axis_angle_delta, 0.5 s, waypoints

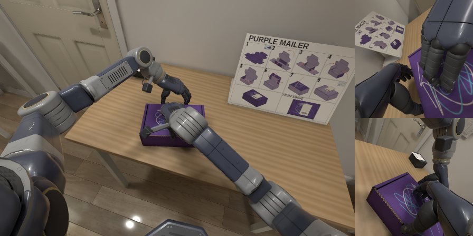R 464 125 870, 15 9 -99, 86 49 17, 85, tips 15 -4 124, 21 96 126, 4 96 125, -13 97 122, -28 97 106. L 585 129 851, 0 0 -100, -24 97 0, 76, tips 14 -1 125, 21 -92 125, 4 -92 125, -12 -93 121, -28 -94 107. Base. Head 12 52. Camera 108 17 1385, 60 13 -79, 21 -98 0

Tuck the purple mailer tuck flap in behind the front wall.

right position: 0.3 -0.1 0.7; rotation: 0.17 -0.98 0.12 0.4; gripper: 7.0; thumb: -0.3 1.4 0.1; index: 0.0 0.0 0.0; middle: 0.0 0.0 0.1; ring: 0.0 0.0 0.0; little: 0.0 0.0 0.0
left position: -0.3 -0.1 -0.1; rotation: -0.20 0.59 -0.78 0.3; gripper: 7.5; thumb: 0.6 0.0 0.0; index: 0.2 0.1 0.1; middle: 0.0 0.0 0.0; ring: 0.0 0.0 0.1; little: 0.1 0.1 0.0
base: 0.0 0.0 0.0
